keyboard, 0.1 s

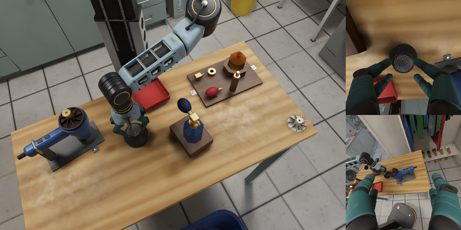R -605 413 459, 52 60 -61, -86 34 -39, 112, tips 19 -66 131, 19 66 131, -19 66 131, -19 -66 131. L -167 731 342, 0 100 0, -94 0 -33, 44, tips 19 29 131, 19 -31 131, -19 -31 131, -19 31 131. Base. Camera 824, -3 89 46, 100 4 0

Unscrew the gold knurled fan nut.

L> a6 r14 w1 e11 x6 thumb 0 -2 0 index 0 -1 0 middle 0 -2 0 ring 0 1 0
